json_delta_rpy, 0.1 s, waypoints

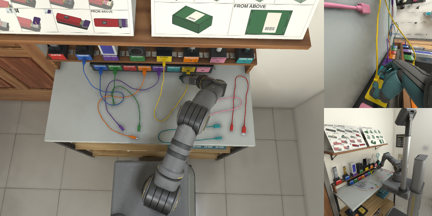R 594 -113 29, 71 1 -70, -2 100 -1, 6, tips 14 26 90, 15 51 92, 6 38 53. Base. Camera 86 -4 1145, 29 1 -96, 2 -100 0

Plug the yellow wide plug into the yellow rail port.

{"arm": {"position": {"x": -0.3, "y": 0.5, "z": -0.7}, "rotation": {"roll": -0.1, "pitch": 0.0, "yaw": -0.1}, "grip": 0.00, "thumb": {"thumb_x": 0.9, "thumb_y": 9.8, "thumb_z": -4.3}, "index": {"index_x": 1.4, "index_y": -9.1, "index_z": -4.5}, "middle": {"middle_x": 0.0, "middle_y": 0.1, "middle_z": 0.0}}}
